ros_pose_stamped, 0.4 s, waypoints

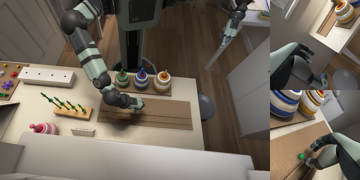R 574 -147 813, 1 0 -100, 9 100 0, 28, tips 13 19 104, 20 60 105, 5 60 105, -8 34 55. L 391 352 962, 0 0 -100, -86 50 0, 38, tips 13 -5 95, 13 -74 96, 5 -37 62, -8 -34 55. Base. Camera 817 -226 1478, -45 14 -88, 25 97 2
right_pose: {position: {x: 0.5736, y: -0.1465, z: 0.8130}, orientation: {x: 0.045, y: 0.999, z: 0.001, w: 0.003}}
right_gripper: {position: 0.0278}
right_thumb: {thumb_x: 0.0128, thumb_y: 0.0193, thumb_z: 0.1044}
right_index: {index_x: 0.0197, index_y: 0.0596, index_z: 0.1051}
right_middle: {middle_x: 0.0053, middle_y: 0.0598, middle_z: 0.1054}
right_ring: {ring_x: -0.0083, ring_y: 0.0337, ring_z: 0.0553}
left_pose: {position: {x: 0.3912, y: 0.3519, z: 0.9616}, orientation: {x: -0.498, y: 0.867, z: 0.001, w: 0.000}}
left_gripper: {position: 0.0383}
left_thumb: {thumb_x: 0.0128, thumb_y: -0.0046, thumb_z: 0.0954}
left_index: {index_x: 0.0130, index_y: -0.0741, index_z: 0.0962}
left_middle: {middle_x: 0.0052, middle_y: -0.0369, middle_z: 0.0621}
left_ring: {ring_x: -0.0082, ring_y: -0.0339, ring_z: 0.0552}
base: {forward: 0.0000, left: 0.0000, turn_left: 0.000}

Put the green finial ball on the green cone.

right_pose: {position: {x: 0.5745, y: -0.1448, z: 0.7653}, orientation: {x: 0.048, y: 0.999, z: 0.003, w: 0.000}}
right_gripper: {position: 0.0283}
right_thumb: {thumb_x: 0.0121, thumb_y: 0.0187, thumb_z: 0.1047}
right_index: {index_x: 0.0197, index_y: 0.0597, index_z: 0.1051}
right_middle: {middle_x: 0.0052, middle_y: 0.0598, middle_z: 0.1057}
right_ring: {ring_x: -0.0083, ring_y: 0.0337, ring_z: 0.0550}
left_pose: {position: {x: 0.3908, y: 0.3521, z: 0.9615}, orientation: {x: -0.498, y: 0.867, z: 0.001, w: 0.000}}
left_gripper: {position: 0.0385}
left_thumb: {thumb_x: 0.0127, thumb_y: -0.0045, thumb_z: 0.0954}
left_index: {index_x: 0.0131, index_y: -0.0741, index_z: 0.0968}
left_middle: {middle_x: 0.0052, middle_y: -0.0371, middle_z: 0.0620}
left_ring: {ring_x: -0.0082, ring_y: -0.0339, ring_z: 0.0553}
